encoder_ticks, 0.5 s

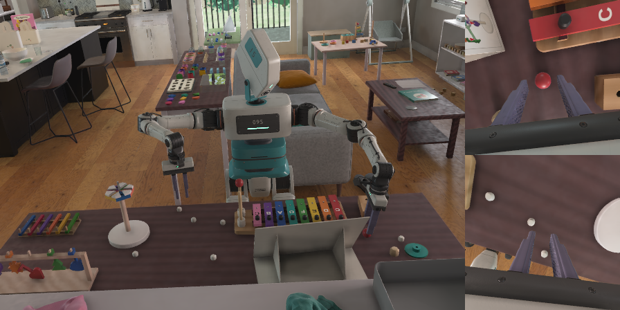R joints 115 65 -108 103 -79 92 26, 440 -349 889, 0 0 -100, 19 -98 0, 29. L joints 92 40 -104 41 109 -84 -94, 596 413 790, -1 -14 -99, -100 4 0, 57. Torso joints 248. Base. Camera 1961 -49 1830, -89 -4 -45, -1 100 -7
3356,2785,822,3220,1150,3099,2341,29,3100,2506,861,2510,3288,1097,979,57,248,0,0,2048

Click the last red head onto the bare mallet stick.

3356,2785,822,3220,1150,3099,2341,29,3057,2500,872,2497,3282,1129,968,57,249,0,0,2048
